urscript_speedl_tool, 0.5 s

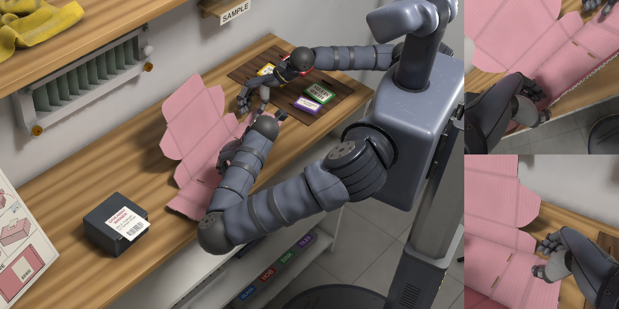R 114 1364 1554, -23 85 -48, -87 5 50, 30, tips 15 24 125, 21 70 125, 4 69 126, -13 70 122, -27 72 109. L 84 1358 1301, 14 99 -10, 79 -17 -59, 26, tips 15 -26 125, 21 -67 125, 4 -67 125, -12 -68 121, -28 -70 110. Base. Camera 2268, 3 70 71, 100 -5 0

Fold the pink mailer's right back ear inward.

speedl(in_tool([0.000, 0.000, 0.000, 0.00, 0.00, 0.00]), a=5) # right
rq_move(174) # right
set_thumb([0.000, 0.000, 0.000]) # right
set_index([0.000, 0.000, 0.000]) # right
set_middle([0.000, 0.000, 0.000]) # right
set_ring([0.000, 0.000, 0.000]) # right
set_little([0.000, 0.000, 0.000]) # right
speedl(in_tool([-0.002, -0.008, 0.059, 0.13, 0.03, -0.24]), a=5) # left
rq_move(187) # left
set_thumb([0.000, 0.000, 0.000]) # left
set_index([0.000, 0.000, 0.000]) # left
set_middle([0.000, 0.000, 0.000]) # left
set_ring([0.000, 0.000, 0.000]) # left
set_little([0.000, 0.000, 0.000]) # left
set_base([0.000, 0.000, 0.000])
